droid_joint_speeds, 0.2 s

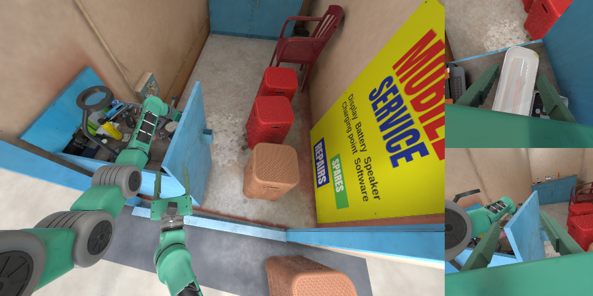R joints -71 -27 32 96 108 26 57, 267 284 263, 63 77 1, 77 -63 0, 78. L joints 43 17 31 37 46 -71 -32, 552 616 24, 57 0 -82, 0 -100 0, 76. Torso joints 312. Base. Camera 248 43 757, 35 32 -88, 67 -75 0

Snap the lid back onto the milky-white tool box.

[0.00, 0.00, 0.00, 0.00, 0.00, 0.00, 0.00, 0.25, 0.01, -0.05, 0.08, 0.05, 0.01, -0.09, 0.06, 0.27, 0.000, 0.000, 0.000, 0.00]
